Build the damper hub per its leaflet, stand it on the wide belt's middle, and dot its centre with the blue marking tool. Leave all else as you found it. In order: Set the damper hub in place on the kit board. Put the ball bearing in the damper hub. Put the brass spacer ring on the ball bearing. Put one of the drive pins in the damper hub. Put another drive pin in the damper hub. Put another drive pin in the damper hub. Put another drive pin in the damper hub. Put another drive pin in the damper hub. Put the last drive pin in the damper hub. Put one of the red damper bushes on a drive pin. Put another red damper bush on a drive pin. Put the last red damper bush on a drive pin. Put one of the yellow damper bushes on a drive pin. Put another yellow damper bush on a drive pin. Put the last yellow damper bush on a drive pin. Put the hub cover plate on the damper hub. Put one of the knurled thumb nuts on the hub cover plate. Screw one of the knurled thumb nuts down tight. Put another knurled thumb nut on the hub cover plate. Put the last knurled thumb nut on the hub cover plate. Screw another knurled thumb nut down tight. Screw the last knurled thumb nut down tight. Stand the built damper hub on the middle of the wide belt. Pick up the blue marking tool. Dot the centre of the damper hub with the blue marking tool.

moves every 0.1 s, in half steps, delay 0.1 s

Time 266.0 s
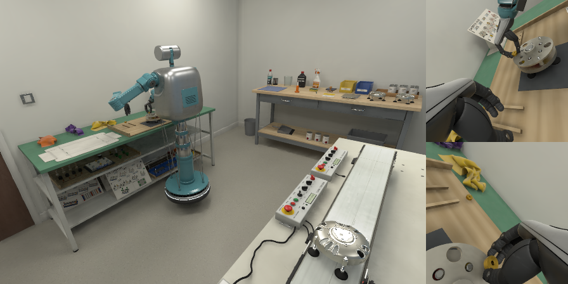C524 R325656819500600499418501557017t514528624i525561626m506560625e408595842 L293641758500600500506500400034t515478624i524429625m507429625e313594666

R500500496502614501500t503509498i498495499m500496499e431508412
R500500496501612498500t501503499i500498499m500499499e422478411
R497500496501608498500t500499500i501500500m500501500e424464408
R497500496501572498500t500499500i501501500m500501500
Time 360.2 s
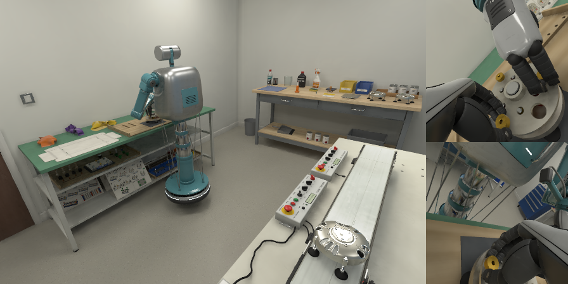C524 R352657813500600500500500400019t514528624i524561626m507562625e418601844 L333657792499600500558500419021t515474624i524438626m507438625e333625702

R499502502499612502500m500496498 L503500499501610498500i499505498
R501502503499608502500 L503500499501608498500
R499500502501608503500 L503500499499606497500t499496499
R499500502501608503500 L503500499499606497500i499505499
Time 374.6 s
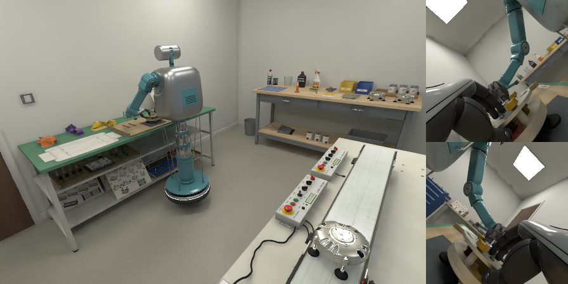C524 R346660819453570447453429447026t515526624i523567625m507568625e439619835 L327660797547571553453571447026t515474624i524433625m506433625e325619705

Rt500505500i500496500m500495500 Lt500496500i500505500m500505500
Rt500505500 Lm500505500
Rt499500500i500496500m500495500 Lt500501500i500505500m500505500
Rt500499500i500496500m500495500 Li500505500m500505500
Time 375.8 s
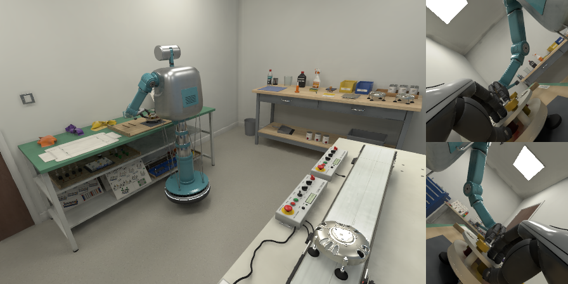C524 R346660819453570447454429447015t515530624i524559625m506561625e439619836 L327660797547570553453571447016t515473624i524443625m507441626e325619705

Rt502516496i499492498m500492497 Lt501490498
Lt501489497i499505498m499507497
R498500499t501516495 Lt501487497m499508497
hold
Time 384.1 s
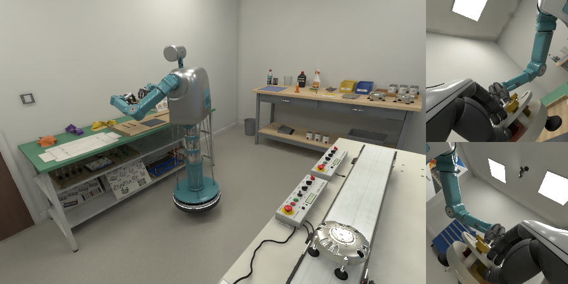C524 R334605749482569430483428433013t515529624i524556624m506558624e411601817 L327605720518570569482572433014t514474624i523446625m505444624e363602626

B499501502
B498502505
Lt503473490i500502499m500507497 B496502507
B494502509
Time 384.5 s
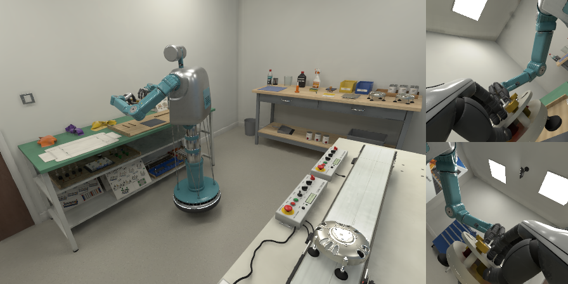C524 R334605748482569430483428433013t515529624i524556624m506558624e410601816 L327605719518570570483572432014t514474624i523446625m505444624e364603625

B493502512
B492503514
B492503514
B492504515
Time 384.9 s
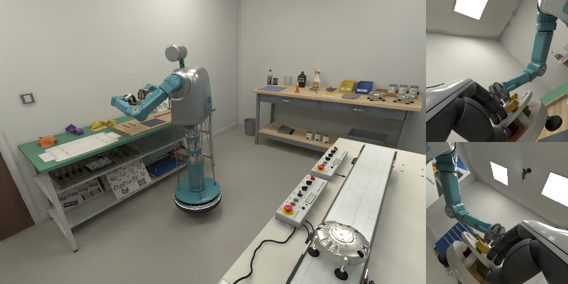C524 R335605742485569429486428432013t515529624i524556624m506558624e409601813 L329604713515570570485572432013t514473624i523446625m506444624e369603621

B491504516
B490504516
B491503516
B492503515
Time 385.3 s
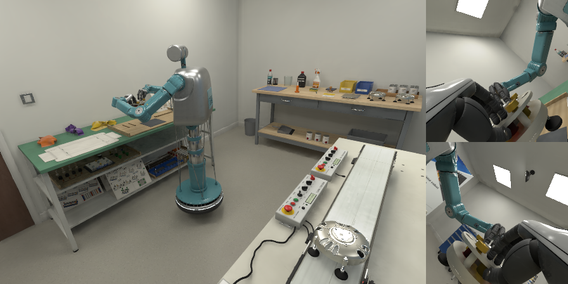C524 R337605734488569429489428432013t515529624i524556624m506558624e408601809 L332605705512569571489572431013t514473624i523446625m506444624e377603614

B492503514
B492503513
B494503511
B495502509
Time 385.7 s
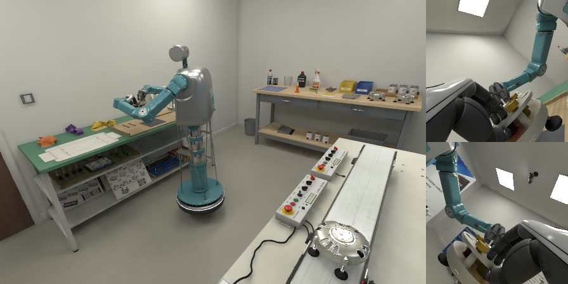C524 R339605727492569428492428431013t515529624i524556624m506558624e406601805 L336605698508569571492572431013t514473624i523446625m506444624e385603609

B496501507
B498501504
hold
B499500501
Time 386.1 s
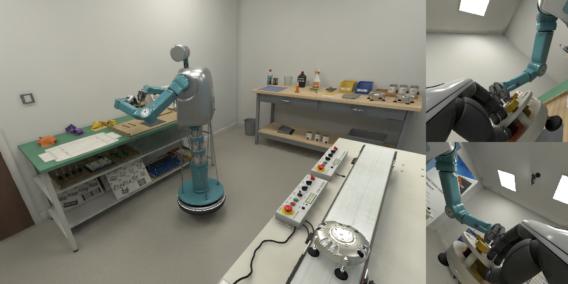C524 R340605723493569428494428431013t515529624i524556624m506558624e406601803 L338604694507569572493572431013t514473624i523446625m506444624e388603607

B498500504
B496501506
B495502509
B494503511
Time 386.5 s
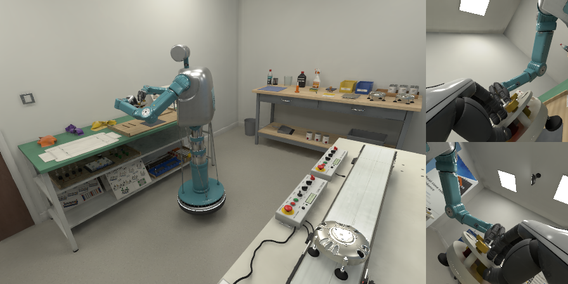C524 R341605722494569428494428431013t515529624i524556624m506558624e405601802 L338605693506570572494572431013t514473624i523446625m506444624e390603606

B493503512
B492503514
B491504515
B491504516
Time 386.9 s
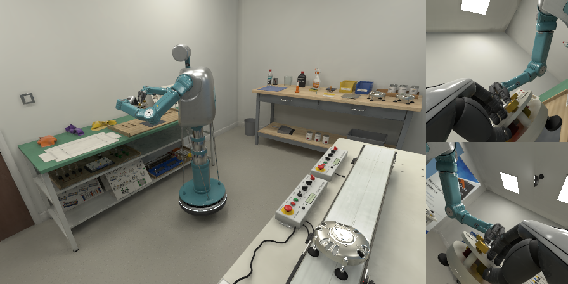C524 R343605716497569428497428431013t515529624i524556624m506558624e404601798 L342605687503569572497572431013t514473624i523446625m506444624e397603602

B491504516
B491503516
B491503516
B492503515
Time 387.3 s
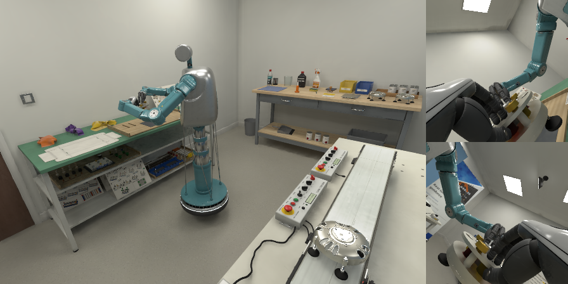C524 R346605708500569428500428431013t515529624i524556624m506558624e404601794 L346605679500569572500572431013t514473624i523446625m506444624e406603597

B492503513
B493503511
B495502510
Rt503527490m500497499 B496502508
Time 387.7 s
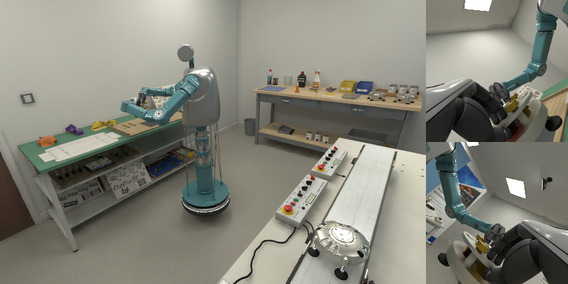C524 R349605702503569428503428431013t515529624i524556624m506558624e403601790 L351605673497569572503572431013t514473624i523446625m506444624e413603593

B497501505
B498501503
hold
B499500502
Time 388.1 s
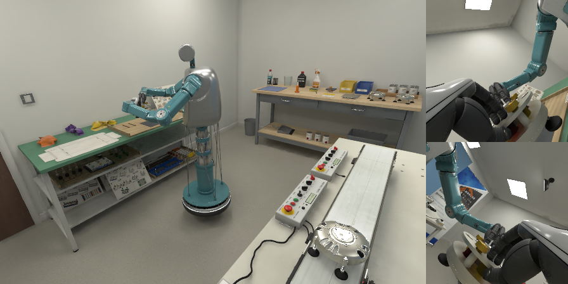C524 R351605699505569428504428431013t515529624i524556624m506558624e403601788 L353604670495569572504572431013t514473624i523446625m506444624e417603592

B497501505
B496502508
B495502510
B493503511
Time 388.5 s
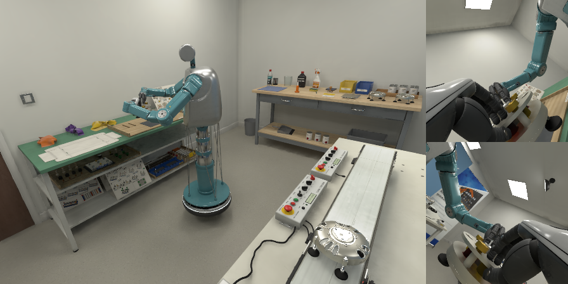C524 R352605697506569428505428431013t515529624i524556624m506558624e402601787 L354605668494570572505572431013t514473624i523446625m506444624e419603591

B492503513
B491503515
B491503516
B491504516
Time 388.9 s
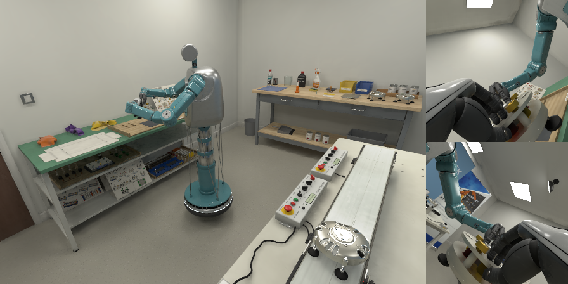C524 R355605691509569428508428431013t515529624i524556624m506558624e402601783 L359605662492569571508572431013t514473624i523446625m506444624e427603588

B491504516
B491504516
B491503515
B492503514
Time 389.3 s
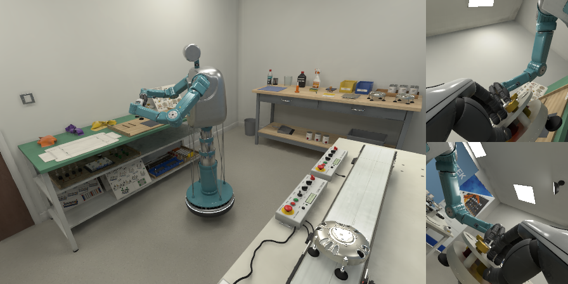C524 R360605684512569429512428432013t515529624i524556624m506558624e402601778 L365605655488569571512572432013t514473624i523446625m506444624e436603584

B493503512
B494502511
B495502509
B497502506
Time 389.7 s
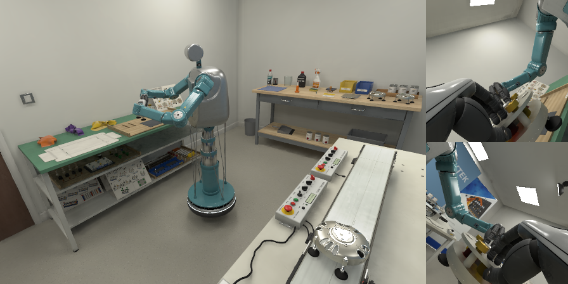C524 R363605679515569429514428432013t515529624i524556624m506558624e402601774 L370605650485569570514572432013t514473624i523446625m506444624e444603582

B498501504
hold
B499500501
B498501503
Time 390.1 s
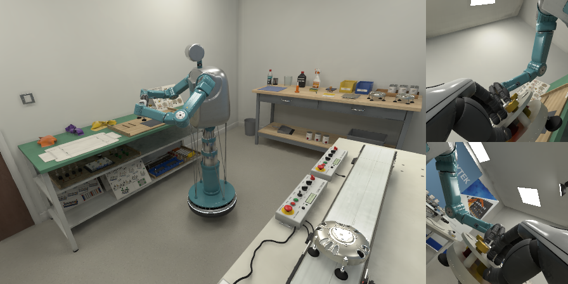C524 R365605677516569430515428432013t515529624i524556624m506558624e402601773 L371605648484569570515572432013t514473624i523446625m506444624e447603581

B496502507
B495502509
B494502511
B493503513
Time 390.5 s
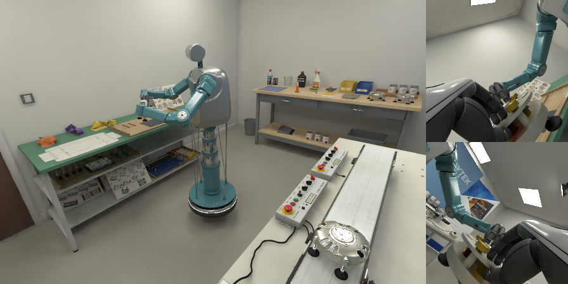C524 R367605674517569430516428433013t515529624i524556624m506558624e402601771 L374605646483569570516572433013t514473624i523446625m506444624e450603580

B492503514
B491503515
Rt504527490i498492497m500498500 B490504516
B491504516
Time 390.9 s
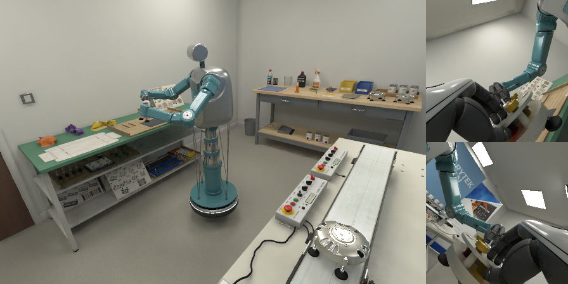C524 R371605669520569431519428433013t515529624i524556624m506558624e402601767 L379605641480569569519572433013t514473624i523446625m506444624e459603579

B491504516
B491503516
B492503515
B493503513
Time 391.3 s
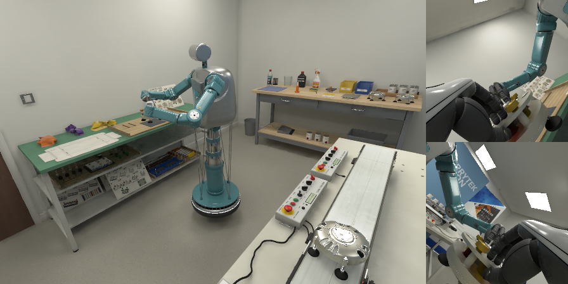C524 R377605663524569432523428435013t515529624i523556624m506558624e403601762 L386605635476569568523572434013t514473624i523446625m506444624e469603577

B494503511
B495502509
B496501507
Lt504473491m500507498 B497501505
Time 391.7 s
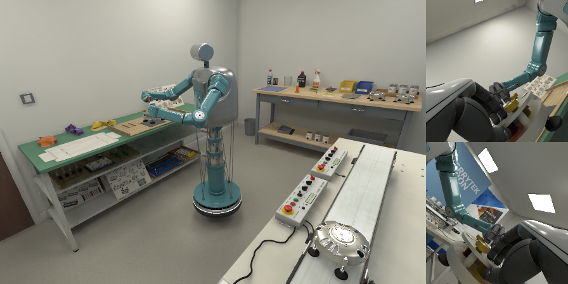C524 R381605658526569433525428435013t515529624i523556624m506558624e404601759 L392605631474569567525572435013t514473624i523446625m506444624e476603576

hold
B499500501
B498501503
B497501506
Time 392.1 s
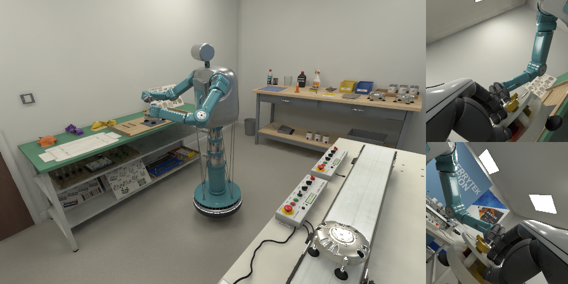C524 R382605657527569433526428436013t515529624i523556624m506558624e404601758 L393605630473569567526572435014t515473624i523446625m506444624e478603576

B495502508
B494503510
B493503512
B492503514
